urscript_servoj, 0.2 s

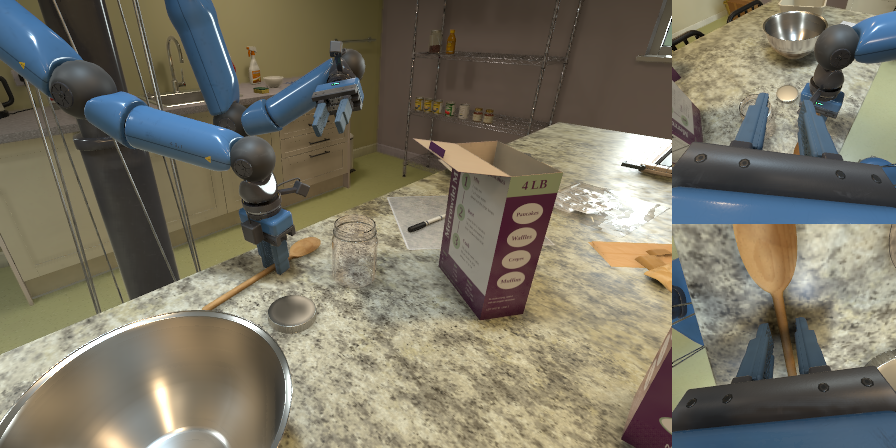R joints -45 44 34 7 -76 111, 485 218 14, -5 11 -99, 93 37 0, 28. L joints 53 6 115 73 -106 104, 448 366 258, 67 -63 -38, -73 -65 -21, 36. Torso joints 816. Camera 1094 -1 438, -76 45 -47, 51 86 -1
servoj([-0.7773, 0.7674, 0.6021, 0.1163, -1.3242, 1.9453]) # right
rq_move(180) # right
servoj([0.9294, 0.0963, 2.0126, 1.2776, -1.8585, 1.8170]) # left
rq_move(159) # left
set_torso([0.816])

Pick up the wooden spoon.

rq_move(255) # right
